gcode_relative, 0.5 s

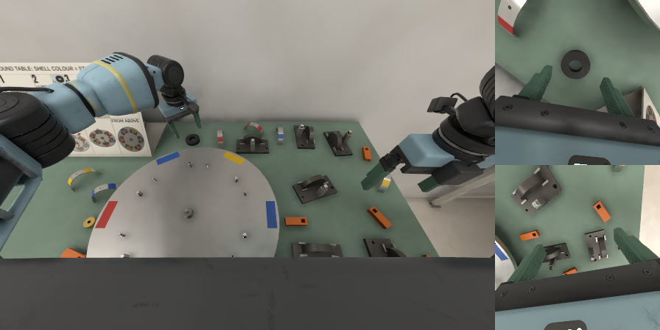R 353 -310 1005, 0 0 -100, -4 -100 0, 110. L 656 223 882, 1 1 -100, -61 79 0, 78. Base. Head 0 54. Camera 185 0 1305, 59 0 -81, 0 -100 0

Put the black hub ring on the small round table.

T2 G91 G1 X2.2 Y-2.2 Z-33.9 A0.0 B0.5 C0.0 S78.0
